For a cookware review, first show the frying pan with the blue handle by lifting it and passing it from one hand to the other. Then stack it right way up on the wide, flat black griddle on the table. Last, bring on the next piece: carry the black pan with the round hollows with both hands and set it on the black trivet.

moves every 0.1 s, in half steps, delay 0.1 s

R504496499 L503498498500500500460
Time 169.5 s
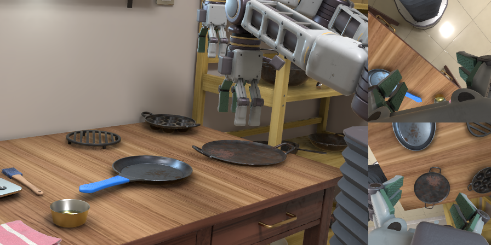C513 R525544669501600500478501598112e619506702 L535564546501600500521500402112e583529461

L499502506501498502460e498494507
L494508515504496502460e497480510
L486520531507494502460e495486516
L475532547509490505460e487512533
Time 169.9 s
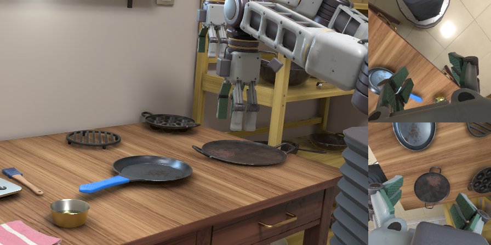C513 R526544669501600499478501598112e619507702 L533567550500600502523502403071e582526462

L469544562512486509469e484524542
L465550570515486509500
L464552571516486508500
L462548572516484508500
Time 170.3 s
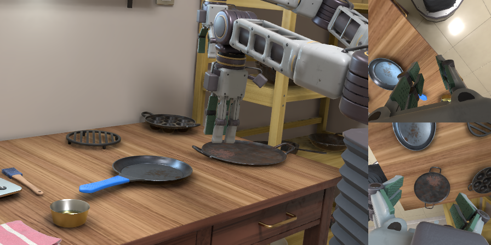C513 R525544670501600499478501598112e619507701 L525577564494599511533512406040e579532471

L462552572516484508500
L462552572517484509500
R503498498 L462550572517484509500
L463550574516484508500
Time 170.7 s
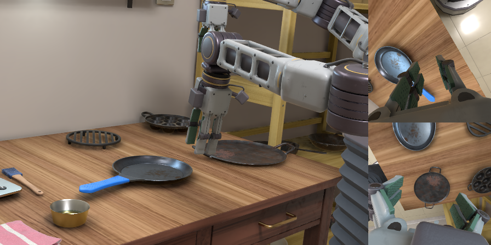C513 R526544669501600499478501598112e619507701 L516589580487597521543524413040e577538482

L465550570515486506500
L467548566515488506500
R504496499 L468544560512490506500
L473536554509492505500
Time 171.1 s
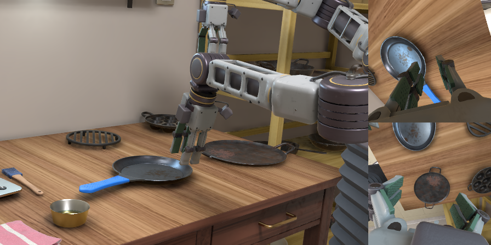C513 R525544669501600499478501598112e619507701 L508600594482594528549533420040e577544495

L479528541508494504500
L486520528
L495508514
L501500504
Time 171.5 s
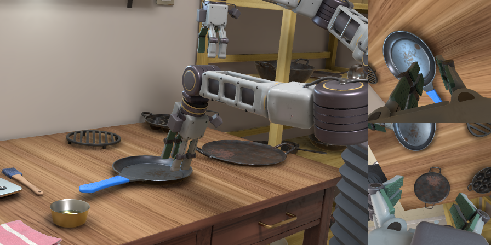C513 R525544669501600499478501598112e619507701 L505605601480593531551537422040e578547503

hold
hold
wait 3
L505494496
L505492496
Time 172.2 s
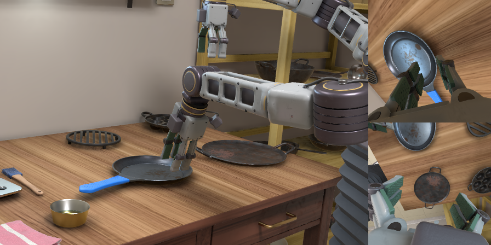C513 R526544669501600499478501598112e619507701 L505605601480593531551537422040e578547503

hold
L502496499
hold
L503498498
L503504498
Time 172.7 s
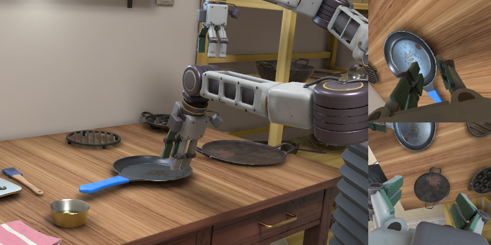C513 R525544669501600499478501598112e619507701 L505604601480593531551537422040e578547503

L505512496
L505522496
L505532496
L504536499
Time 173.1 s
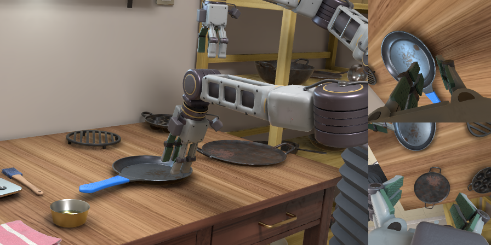C513 R526544669501600499478501598112e619507701 L505609601480593531551537422040e578549503

L502534503
L501528504
L499522506
L497512502
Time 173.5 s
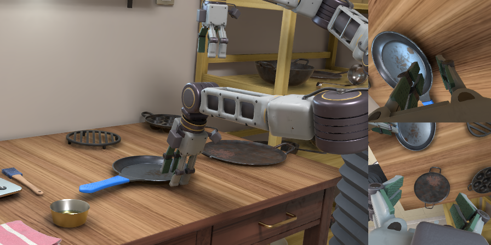C513 R525544669501600499478501598112e619507701 L505616602480593531551537422040e579552505

L501506502
hold
hold
L502496499
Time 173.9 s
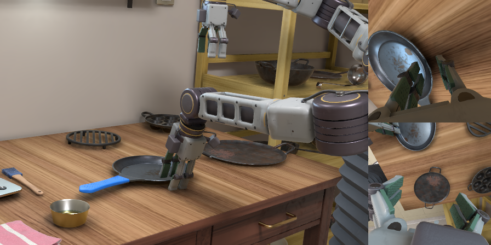C513 R525544669501600499478501598112e619507701 L505618602480593531551537422040e580553506

L502496499501500502460
hold
hold
hold
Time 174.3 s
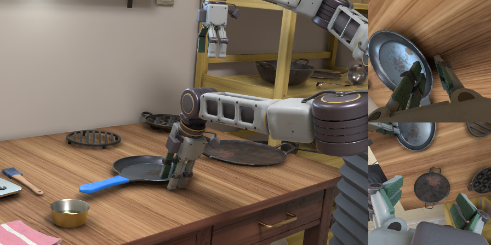C513 R526544669501600499478501598112e619507701 L504618602479593531550538422014e579553506

hold
hold
hold
hold
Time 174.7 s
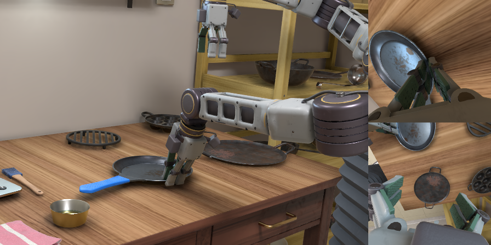C513 R526544669501600499478501598112e619507701 L504618603479592532550539423009e579553506

L510498497499494498500
L519498498499486498500
L533498500498476497500
L544498502498468497500
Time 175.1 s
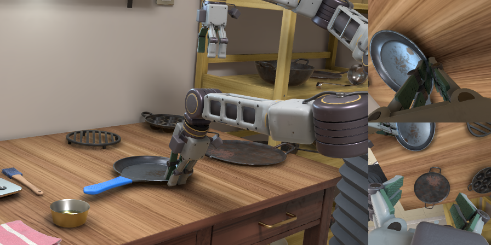C513 R525544669501600499478501598112e619507701 L507618603475592531557539428009e579553503

L549498505498460497500
L552498508496458495500
L551498511498458494500
L551500514499456496500
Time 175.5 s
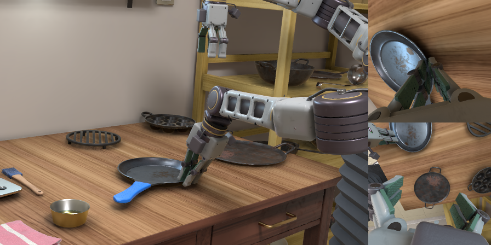C513 R526544669501600499478501598112e619507701 L517618605467592522575539447009e579551502

L545500516499456496500
L543500517498456494500
L542500518499458496500
L536500518500462497500
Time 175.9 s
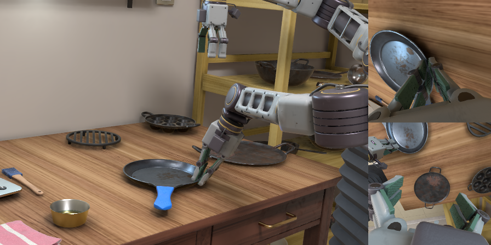C513 R526544669501600499478501598112e619507701 L525617609462592511588539472008e579550508

L528502514502472496500
L519502508501480494532
L515502503
hold
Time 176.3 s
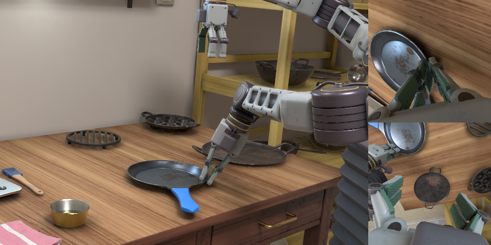C513 R526544669501600499478501598112e619507701 L528618612462592506591538485022e580550513

hold
hold
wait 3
L502494499
L506486498
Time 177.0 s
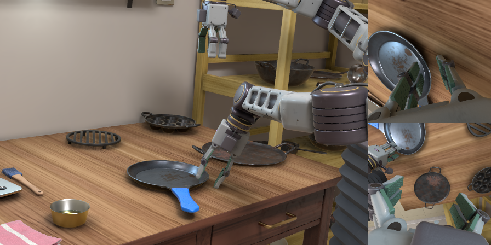C513 R526544670501600499478501598112e619507701 L528618612463593506592537486040e580550513

L510474497
L513458490502496499500e497494490
L510448477502494496532
L496450458503488488500
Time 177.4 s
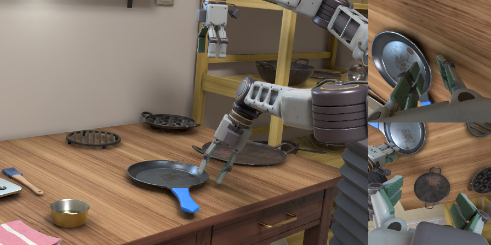C513 R526544670501600499478501598112e619507701 L530612610464593506592537487040e579548510

L478460441505482481500
L462472428507476477500
L458482422509474475500
L456492420509474475500
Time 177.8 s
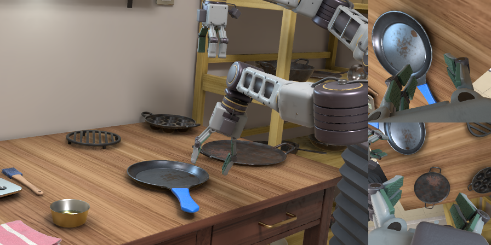C513 R526544669501600499478501598112e619507701 L524605598476597506597524502072e578548500

L457500424507476477500
L459506430506478478500
L465506438505480481500
L473504452505484486500
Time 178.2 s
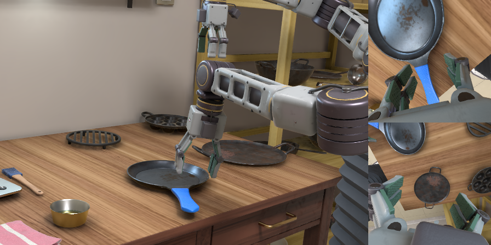C513 R526544669501600499478501598112e619507701 L515605582492599508598506520072e578550494

L486502468503490490500
L495500484
hold
hold
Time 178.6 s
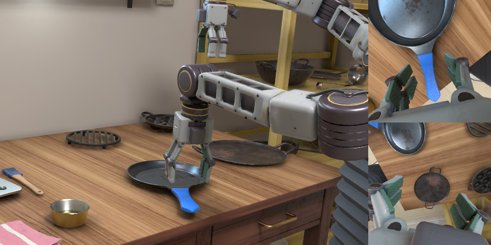C513 R525544669501600499478501598112e619507701 L512606577498599510596500526072e578550493

L500504500
L496512498500502500500
L495522496500504500500
L493530498501506502500
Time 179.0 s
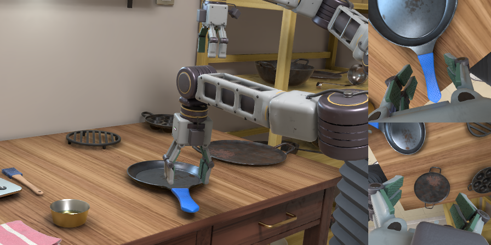C513 R526544669501600499478501598112e619507701 L511608577498599510597500526072e578550494

L493536498
L496532498
L502528499
L504522499500502500500
